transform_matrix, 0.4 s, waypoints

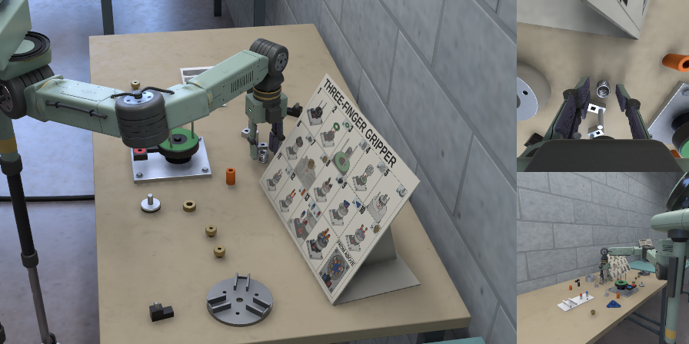R 751 89 36, 0 0 -100, -86 -51 0, 44. Base. Camera 825 -1555 1139, -4 81 -58, 100 7 3
matrix: 0.512 -0.859 -0.004 0.751 -0.859 -0.512 0.003 0.089 -0.004 0.002 -1.000 0.036; gripper: 0.044
base: 0.000 0.000 0.000

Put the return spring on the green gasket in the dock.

matrix: 0.512 -0.859 -0.002 0.751 -0.859 -0.512 0.003 0.088 -0.003 0.000 -1.000 0.031
